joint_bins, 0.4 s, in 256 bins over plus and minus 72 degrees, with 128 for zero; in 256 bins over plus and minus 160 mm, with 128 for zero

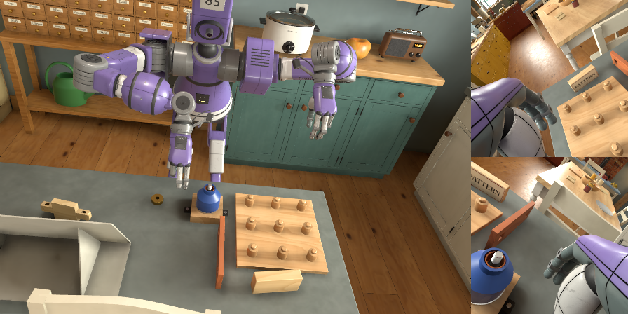R joints 133 33 -99 116 -120 80 -92, 525 -42 129, 0 0 -100, 100 0 0, 56, tips 15 12 124, 24 82 125, 6 82 125, -10 41 66. L joints -10 103 75 116 89 -88 42, 459 331 306, 0 0 -100, -100 -9 0, 46, tips 15 -16 125, 24 -77 126, 7 -77 126, -10 -40 66. Torso joints 362. Base. Camera 1346 -18 888, -77 12 -62, 3 99 14

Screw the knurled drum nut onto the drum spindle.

120 149 121 140 113 119 125 148 128 128 128 128 128 128 128 128 128 128 128 128 128 128 128 128 128 128 128 123 128 128 128 128 128 128 128 128 128 128 128 128 128 128 128 128
